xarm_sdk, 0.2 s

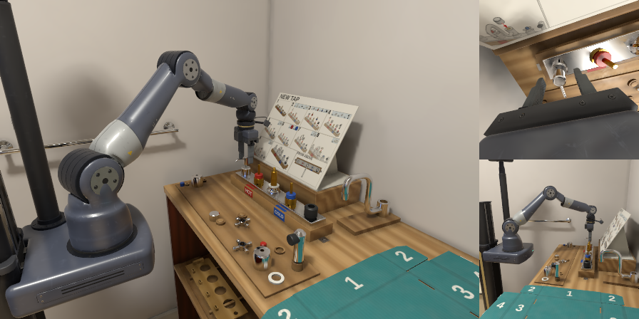R 614 232 119, 0 0 -100, 1 -100 0, 59. Base. Camera 51 -730 510, 46 82 -34, 87 -49 -1
arm.set_servo_cartesian([614.0, 232.4, 119.0, 179.9, 0.0, 0.4])
arm.set_gripper_position(455)
base.move(0.0, 0.0, 0.0)

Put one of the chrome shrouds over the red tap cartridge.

arm.set_servo_cartesian([612.3, 233.1, 121.3, 179.8, 0.1, -0.3])
